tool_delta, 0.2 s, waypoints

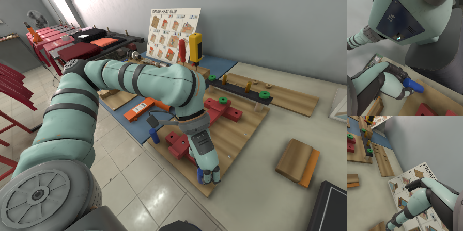R 460 167 90, 0 100 0, 26 0 96, 81, tips 13 -10 103, 18 89 104, 3 90 105. L 20 325 116, 0 100 -3, -42 3 91, 13, tips 13 -26 104, 20 -54 106, 5 -50 105. Base. Head 36 35. Camera 1252, -11 72 68, 99 16 0

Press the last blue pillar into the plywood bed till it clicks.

R500500500500500499500t500500500i500500500m500500500 L500500510500501499487t503485495i497514495m500502499 B500500500
